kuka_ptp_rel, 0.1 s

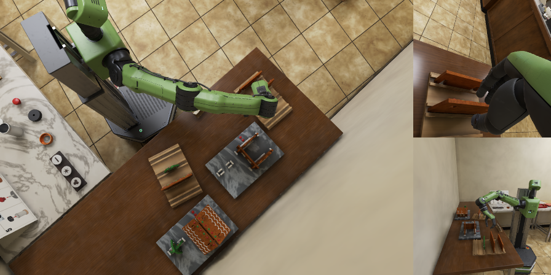R joints -41 128 44 84 67, 512 -530 173, 18 -10 -98, 34 94 -4, 25, tips 13 31 124, 21 72 125, 4 70 125, -12 70 122. Torso joints 549. Base. Camera 121 -731 1397, 8 13 -99, 85 -52 0

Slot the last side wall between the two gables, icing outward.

PTP_REL {A1 -0.05, A2 0.00, A3 -0.04, A4 0.01, A5 -0.01}
SET_base({forward 0.0, left 0.0, turn_left 2.46})
